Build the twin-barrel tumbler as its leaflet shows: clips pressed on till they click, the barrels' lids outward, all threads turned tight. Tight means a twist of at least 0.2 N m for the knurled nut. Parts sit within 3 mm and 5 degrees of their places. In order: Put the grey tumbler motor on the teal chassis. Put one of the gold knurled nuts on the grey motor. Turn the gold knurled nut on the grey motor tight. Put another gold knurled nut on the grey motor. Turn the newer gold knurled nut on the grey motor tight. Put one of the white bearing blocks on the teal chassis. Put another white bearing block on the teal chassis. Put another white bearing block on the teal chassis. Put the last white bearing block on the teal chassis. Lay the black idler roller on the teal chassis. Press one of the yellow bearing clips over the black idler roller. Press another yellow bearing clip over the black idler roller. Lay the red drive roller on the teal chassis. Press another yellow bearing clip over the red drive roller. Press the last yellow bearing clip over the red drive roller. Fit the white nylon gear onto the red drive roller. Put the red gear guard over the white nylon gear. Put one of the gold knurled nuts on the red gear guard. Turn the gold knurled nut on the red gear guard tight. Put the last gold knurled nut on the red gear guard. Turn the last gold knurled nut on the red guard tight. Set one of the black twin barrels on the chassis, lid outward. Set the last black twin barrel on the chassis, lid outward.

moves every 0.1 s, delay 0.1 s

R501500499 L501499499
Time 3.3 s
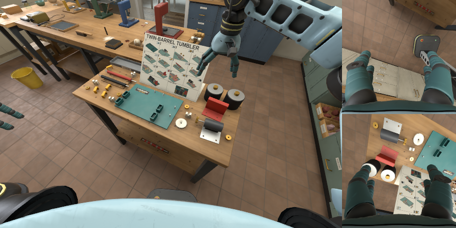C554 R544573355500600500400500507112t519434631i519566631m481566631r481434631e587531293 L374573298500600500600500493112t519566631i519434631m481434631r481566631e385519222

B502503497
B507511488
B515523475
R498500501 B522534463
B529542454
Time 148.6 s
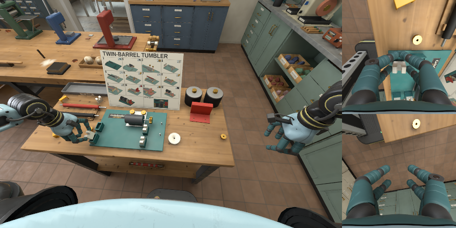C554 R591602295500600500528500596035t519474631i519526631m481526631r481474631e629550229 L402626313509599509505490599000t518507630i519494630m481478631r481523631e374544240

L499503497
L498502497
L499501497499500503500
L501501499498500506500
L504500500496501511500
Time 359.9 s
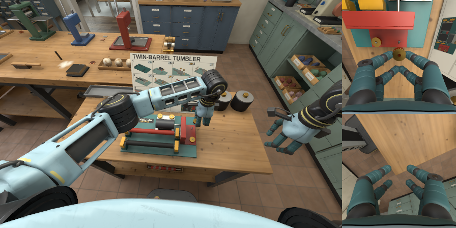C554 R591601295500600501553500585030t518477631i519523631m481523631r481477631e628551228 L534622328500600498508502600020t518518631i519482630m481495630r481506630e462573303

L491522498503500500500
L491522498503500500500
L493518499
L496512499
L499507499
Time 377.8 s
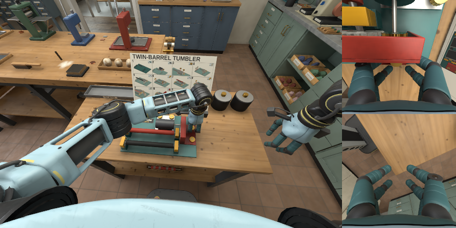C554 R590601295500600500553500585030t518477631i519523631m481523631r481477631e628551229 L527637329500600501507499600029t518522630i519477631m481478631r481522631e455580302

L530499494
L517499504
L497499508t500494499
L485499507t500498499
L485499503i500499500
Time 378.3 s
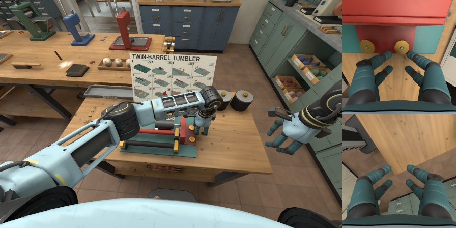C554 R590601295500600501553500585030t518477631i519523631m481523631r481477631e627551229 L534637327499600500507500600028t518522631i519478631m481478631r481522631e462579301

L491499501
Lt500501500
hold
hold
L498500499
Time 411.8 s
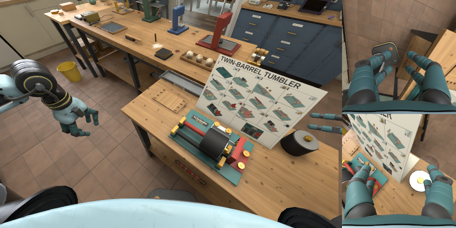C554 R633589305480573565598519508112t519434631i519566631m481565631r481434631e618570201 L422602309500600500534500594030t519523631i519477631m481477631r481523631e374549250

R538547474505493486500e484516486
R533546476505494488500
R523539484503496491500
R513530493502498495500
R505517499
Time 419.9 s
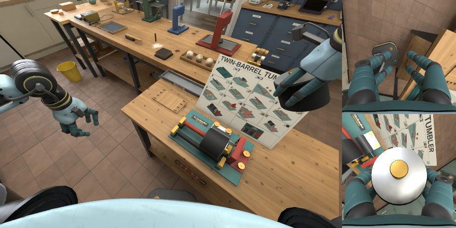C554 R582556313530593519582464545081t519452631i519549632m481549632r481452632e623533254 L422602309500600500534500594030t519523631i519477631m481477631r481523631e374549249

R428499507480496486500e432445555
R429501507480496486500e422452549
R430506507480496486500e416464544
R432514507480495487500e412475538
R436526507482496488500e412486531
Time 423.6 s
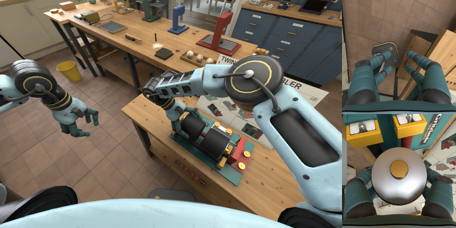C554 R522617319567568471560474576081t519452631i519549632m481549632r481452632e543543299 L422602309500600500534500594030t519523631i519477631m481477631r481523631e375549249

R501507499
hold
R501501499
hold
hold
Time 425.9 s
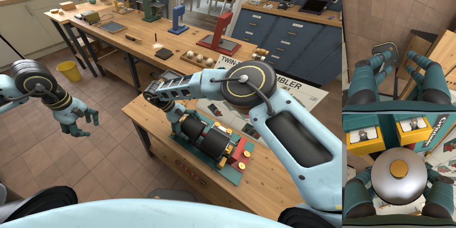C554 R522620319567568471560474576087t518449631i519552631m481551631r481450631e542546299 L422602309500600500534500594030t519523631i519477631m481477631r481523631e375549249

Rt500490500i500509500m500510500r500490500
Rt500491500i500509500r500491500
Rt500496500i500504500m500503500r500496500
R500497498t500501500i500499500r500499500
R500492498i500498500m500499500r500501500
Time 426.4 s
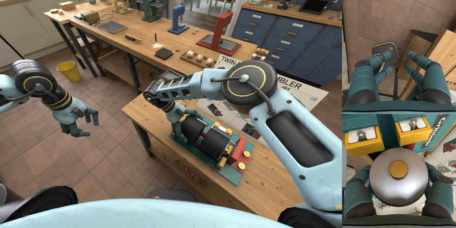C554 R522620319567568471559474576109t518437631i519562631m481561631r481439631e542546299 L422602309500600500534500594030t519523631i519477631m481477631r481523631e375549249

R501484498
R501473499
R501465499
R501460499
R501461499
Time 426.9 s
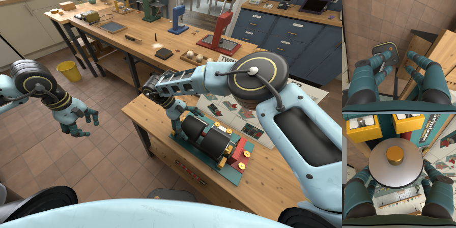C554 R522613319567569471559474576105t518440631i519560631m481560631r481440631e544541299 L422602309500600500534500594030t519523631i519477631m481477631r481523631e375549249

R501468498
R502477498
hold
hold
R501499499
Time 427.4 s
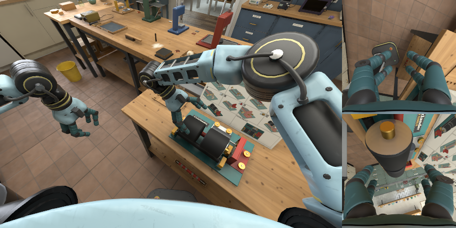C554 R522601319567569471559474576105t518440631i519560631m481560631r481440631e546533298 L422602309500600500534500594030t519523631i519477631m481477631r481523631e375549249

hold
hold
R508496496501500503500
R518493493503500507500e526481499
R533489489505500512500e550468495
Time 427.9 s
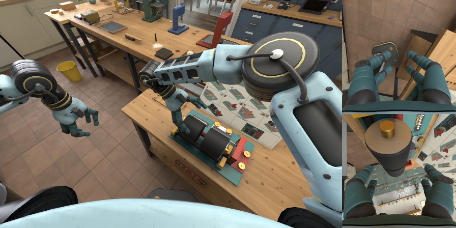C554 R522600319567569471560474576105t518440631i519560631m481560631r481440631e547533298 L422602309500600500534500594030t519523631i519477631m481477631r481523631e375549249

R547488484507500516500
R558489480508500518500
R564493477508501519500
R566496475507501518500
R567498475507501518500e591494450
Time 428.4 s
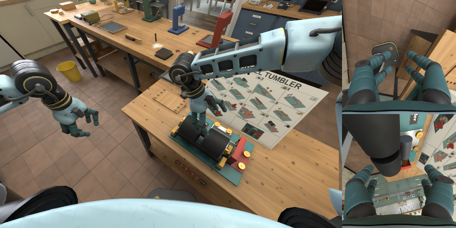C554 R541597313550584479564480574105t518440631i519560631m481560631r481440631e576520292 L422602309500600500534500594030t519523631i519477631m481477631r481523631e374549249

R567498475507500518500e590506439
R566499475508500519500e591526428
R566499475508500520500e587550417
R567501475508500519500e573566408
R564507476508500518500e553575405
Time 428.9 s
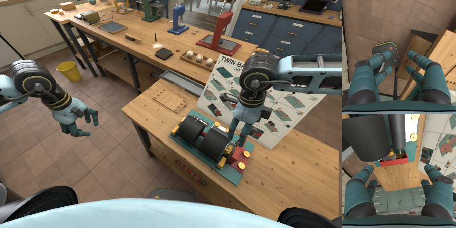C554 R568596304525596489568490572105t518440631i519560631m481560631r481440631e615525266 L422602309501600500534500594030t519523631i519477631m481477631r481523631e374548249

R558512478507500516500
R546514482506501513500
R533513487504501509500
R518509492
R508504497501500501500
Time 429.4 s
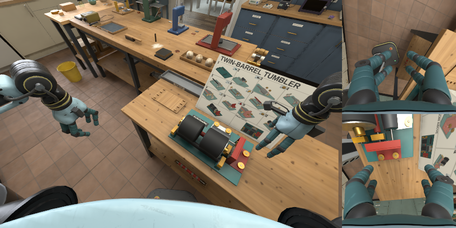C554 R589601297501600499570500572105t518440631i519560631m481560631r481440631e628553232 L422602309500600500534500594030t519523631i519477631m481477631r481523631e374549249

hold
R501500499
hold
hold
hold
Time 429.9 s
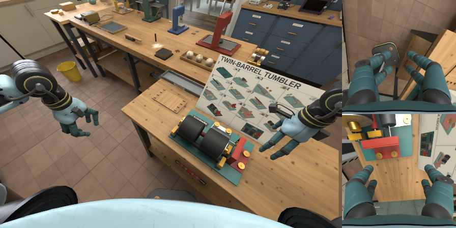C554 R592602296500600500570500572105t518440631i519560631m481560631r481440631e629555229 L422602309500600500534500594030t519523631i519477631m481477631r481523631e374549249

hold
hold
hold
hold
hold
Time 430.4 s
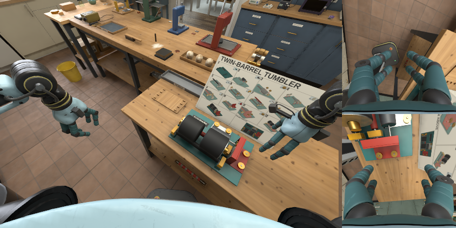C554 R592602296500600500570500572105t518440631i519560631m481560631r481440631e629555229 L422602309500600500534500594030t519523631i519477631m481477631r481523631e374549249

hold
hold
hold
hold
hold
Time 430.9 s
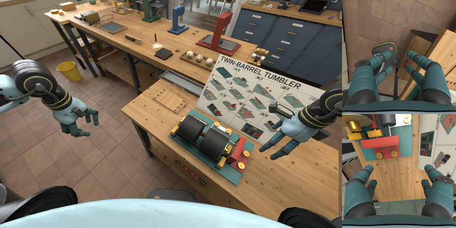C554 R592602296500600500570500572105t518440631i519560631m481560631r481440631e629555229 L422602309500600500534500594030t519523631i519477631m481477631r481523631e374549249

done
